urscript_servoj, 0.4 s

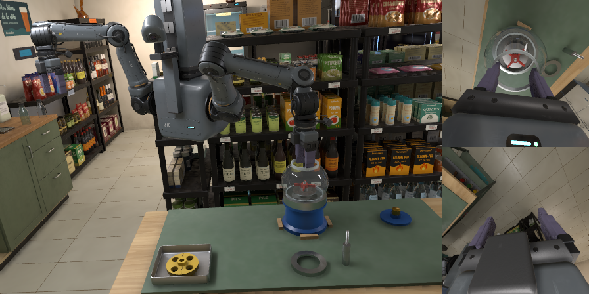R joints 167 -2 145 81 85 81 -129, 428 -345 509, 0 0 -100, 0 -100 0, 94. L joints 133 10 88 113 65 36 91, 211 621 249, 0 0 -100, 74 68 -1, 62. Torso joints 755. Base. Camera 1256 967 716, -79 -51 -34, -52 85 -7
servoj([2.9145, -0.0362, 2.5364, 1.4165, 1.4788, 1.4120, -2.2521]) # right
rq_move(0) # right
servoj([2.3200, 0.1805, 1.5346, 1.9685, 1.1293, 0.6250, 1.5799]) # left
rq_move(86) # left
set_torso([0.755])
set_base([0.000, 0.000, 0.0000])

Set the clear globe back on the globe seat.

servoj([2.3143, 0.1796, 1.5370, 1.9742, 1.1249, 0.6135, 1.5751]) # left
rq_move(113) # left
set_base([0.000, 0.000, -0.0001])
